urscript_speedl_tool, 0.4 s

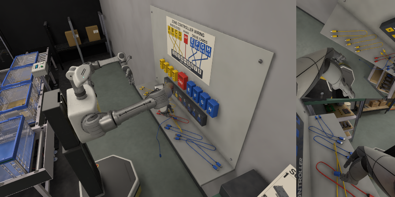R 92 1004 1093, 48 85 20, -31 38 -87, 11, tips 15 31 134, 17 69 135, 7 47 80, -11 43 71. L -250 866 1448, 11 38 -92, -24 -89 -40, 104, tips 9 10 133, 25 -112 135, 6 -113 135, -11 -113 131. Base. Camera 1856, -6 60 80, 100 10 0

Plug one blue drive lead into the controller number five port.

speedl(in_tool([-0.007, 0.003, 0.001, -0.10, 0.02, -0.02]), a=5) # right
rq_move(228) # right
set_thumb([0.000, 0.000, 0.000]) # right
set_index([0.000, 0.000, 0.000]) # right
set_middle([0.000, 0.000, 0.000]) # right
set_ring([0.000, 0.000, 0.000]) # right
speedl(in_tool([0.000, 0.000, 0.000, 0.00, 0.00, 0.00]), a=5) # left
rq_move(0) # left
set_thumb([0.000, 0.000, 0.000]) # left
set_index([0.000, 0.000, 0.000]) # left
set_middle([0.000, 0.000, 0.000]) # left
set_ring([0.000, 0.000, 0.000]) # left
set_base([0.000, 0.000, 0.000])
